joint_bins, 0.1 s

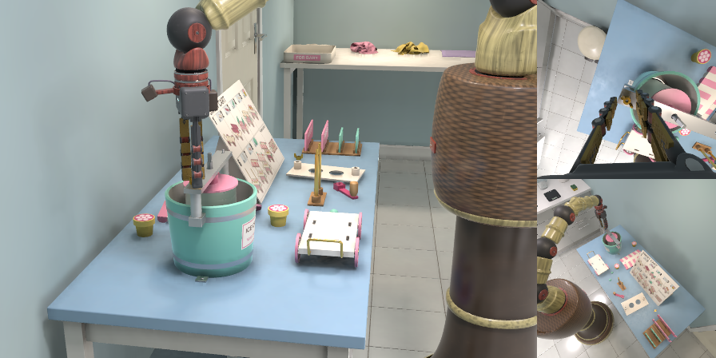R joints -29 65 9 45 0 61 -168, 746 403 245, 0 -1 -100, 30 -95 1, 37. Torso joints 399. Base. Camera 543 1639 662, 4 -94 -33, -100 -5 0

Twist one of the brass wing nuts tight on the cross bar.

128 128 128 128 128 128 128 1 128 128 128 128
